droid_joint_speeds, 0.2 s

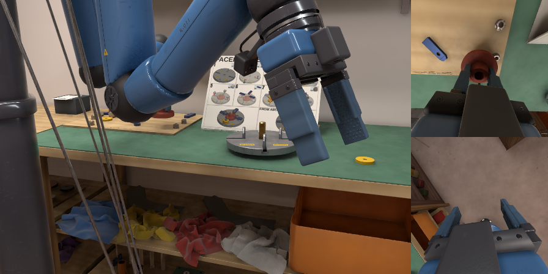R joints 72 -4 135 0 -104 0, 197 -574 225, 14 -43 -89, -95 -31 0, 94. L joints 32 4 105 0 -108 1, 397 418 89, 0 0 -100, 54 -84 0, 41. Torso joints 801. Base. Camera -117 -852 337, 46 85 -26, 88 -48 -1

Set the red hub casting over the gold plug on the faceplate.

[-0.01, -0.01, 0.02, -0.01, 0.00, 0.01, 0.00, -0.62, -0.05, 0.24, 0.00, -0.11, 0.11, 0.67, 0.000, 0.000, 0.000, 0.00]
